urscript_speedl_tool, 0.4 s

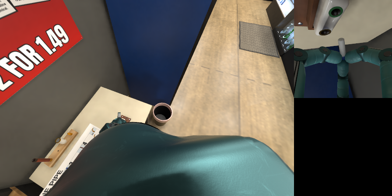R -210 750 263, -28 67 69, -76 -59 27, 4, tips 0 -11 137, 11 6 137, -6 3 136. Base. Camera 856, 0 87 50, 100 0 0

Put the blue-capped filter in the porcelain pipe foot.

speedl(in_tool([-0.036, -0.007, 0.023, -0.20, -0.57, -0.21]), a=5)
rq_move(255)
set_thumb([0.000, 0.000, 0.000])
set_index([0.000, 0.000, 0.000])
set_middle([0.000, 0.000, 0.000])
set_base([0.000, 0.000, 0.000])
